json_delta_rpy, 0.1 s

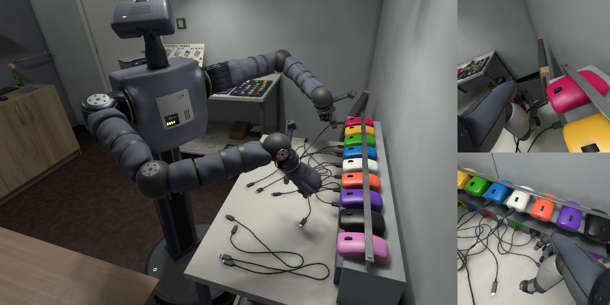R 530 166 122, -42 25 -87, 82 52 -25, 50, tips 15 2 124, 15 91 125, 6 43 74, -10 40 66, -21 39 59. L 379 586 120, 20 22 -96, 58 -81 -6, 0, tips 18 -39 105, 19 -51 107, 7 -44 63, -10 -43 56, -22 -42 51. Base. Camera 947 -410 672, -69 51 -51, 63 77 -8

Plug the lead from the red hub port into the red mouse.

{"left": {"position": {"x": -1.5, "y": 1.1, "z": 1.9}, "rotation": {"roll": -0.9, "pitch": 1.5, "yaw": -1.2}}}
